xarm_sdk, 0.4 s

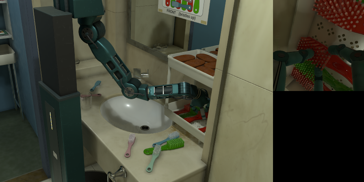R 511 -398 82, 44 2 -90, -87 23 -43, 37, tips 0 -19 148, 27 16 152, -27 15 152. Base. Camera -636 -1215 855, 57 69 -43, 78 -63 3
arm.set_servo_cartesian([510.9, -398.4, 81.8, -154.5, 6.6, -101.4])
arm.set_gripper_position(215)
arm.move_thumb(0.0, -19.1, 147.9)
arm.move_index(26.9, 15.6, 152.1)
arm.move_middle(-26.7, 15.4, 151.7)
base.move(0.0, 0.0, 0.0)

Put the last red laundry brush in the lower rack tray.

arm.set_servo_cartesian([511.8, -398.2, 80.9, -154.4, 6.7, -101.5])
arm.set_gripper_position(326)
arm.move_thumb(0.0, -33.1, 150.9)
arm.move_index(32.4, 18.8, 152.1)
arm.move_middle(-34.9, 20.5, 152.4)
base.move(0.1, 0.0, 0.0)
